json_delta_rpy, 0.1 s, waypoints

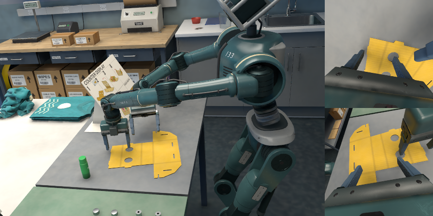R 485 27 64, -7 71 -70, 100 7 -3, 100. L 605 80 28, 0 0 -100, -100 -7 0, 81. Base. Camera 309 1268 781, 7 -89 -44, -100 -3 -9

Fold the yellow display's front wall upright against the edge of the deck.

{"right": {"position": {"x": 0.0, "y": -0.2, "z": -21.2}, "rotation": {"roll": -0.4, "pitch": -1.1, "yaw": -0.1}}, "left": {"position": {"x": 0.0, "y": -0.8, "z": 0.3}}, "base": {"forward": 0.5, "left": 0.1, "turn_left": 0.0}}
